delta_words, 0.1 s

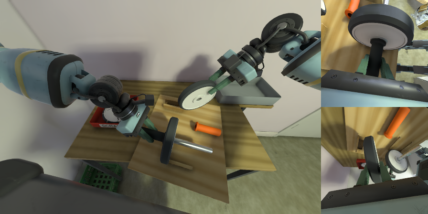R 182 250 316, -62 78 -7, 27 13 -96, 28. L -31 357 181, 52 84 -17, -29 -2 -96, 32. Base. Head 12 49. Camera 1159, 0 75 66, 100 0 0

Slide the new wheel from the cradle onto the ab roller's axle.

R right 19 up 5 near 18 tipaway 2 ccw 8 tipright 4 close 28 L up 2 tipright 1 close 31 B500500500 E499500
